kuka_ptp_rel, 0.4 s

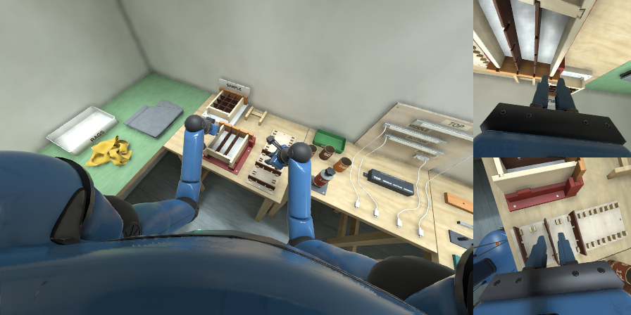R joints -12 5 121 14 -101 130, 500 -70 129, 36 32 -88, 89 -40 21, 25. L joints 4 13 111 9 -86 -16, 617 223 149, 62 -10 -78, 22 97 5, 18. Torso joints 728. Base. Camera 97 12 771, 51 10 -85, 19 -98 0

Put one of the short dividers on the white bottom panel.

R: PTP_REL {A1 0.33, A2 -6.58, A3 0.85, A4 8.89, A5 -2.50, A6 -0.92}
R: GRIP(23.6)
L: PTP_REL {A1 6.02, A2 2.94, A3 3.59, A4 -5.49, A5 -5.49, A6 -0.84}
